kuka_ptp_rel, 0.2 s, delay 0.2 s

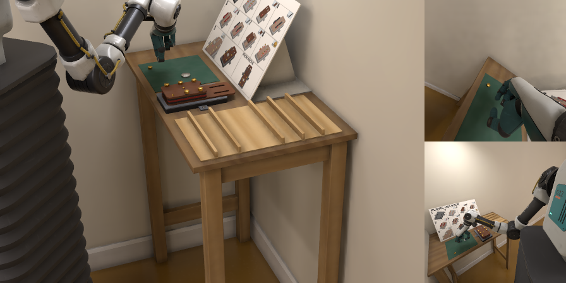R joints 23 3 93 25 -85 -34, 534 -184 56, -1 0 -100, 79 61 0, 8, tips 18 30 106, 18 64 108, 7 43 74, -10 40 66, -21 40 59. Torso joints 438. Base. Camera -1104 -1148 851, 78 38 -50, 42 -91 -4

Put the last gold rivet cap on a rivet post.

PTP_REL {A1 3.11, A2 -2.00, A3 -7.66, A4 -0.88, A5 3.79, A6 -2.78}
GRIP(8.1)
